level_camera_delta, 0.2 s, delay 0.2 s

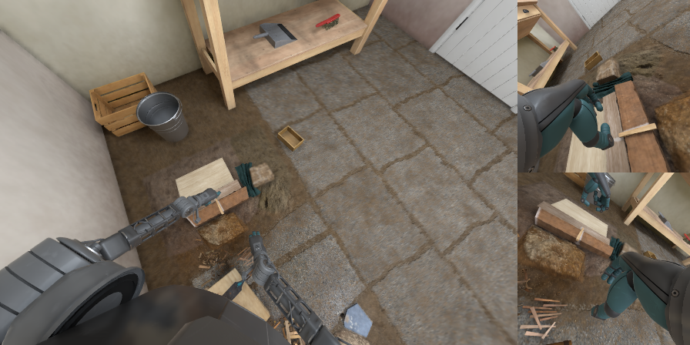R -20 958 -25, 2 100 -4, -26 4 96, 57, tips 15 11 125, 21 83 126, 4 83 125, -12 84 122. L -255 960 210, -4 100 7, -72 2 -69, 16, tips 16 -24 107, 17 -67 107, 6 -44 74, -10 -41 66. Base. Camera 1155, 0 93 36, 100 0 0

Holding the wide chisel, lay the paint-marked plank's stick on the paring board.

R489519450498469500499t500500500i500500500m500500500r500500500 L522528503504516504501t500499500i499498501m500501500r500501500 B500500500
